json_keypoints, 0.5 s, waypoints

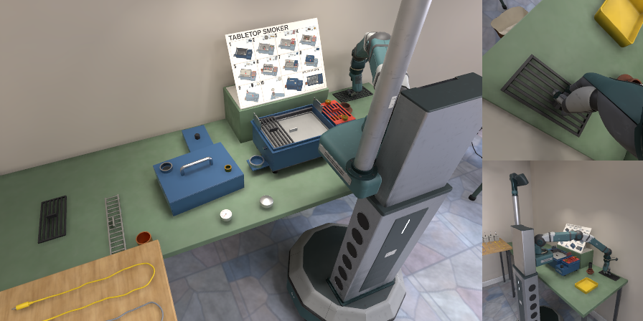R 655 -343 20, 60 -6 -80, -80 8 -60, 0, tips 40 64 111, 21 49 122, 5 41 112. Base. Camera -556 714 960, 68 -24 -69, -35 -93 -3
{"arm": {"points": [583.2, -335.9, 115.7, 662.7, -343.4, 25.6, 646.8, -341.9, 13.6], "thumb": [40.2, 63.9, 111.4], "index": [21.4, 49.0, 122.2], "middle": [5.3, 41.2, 111.7]}, "base": [0.0, 0.0, 0.000]}

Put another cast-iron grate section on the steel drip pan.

{"arm": {"points": [574.5, -332.8, 190.3, 655.4, -332.4, 101.1, 639.5, -332.6, 88.9], "thumb": [18.8, 63.4, 114.4], "index": [22.2, 46.6, 121.6], "middle": [5.3, 41.1, 111.7]}}
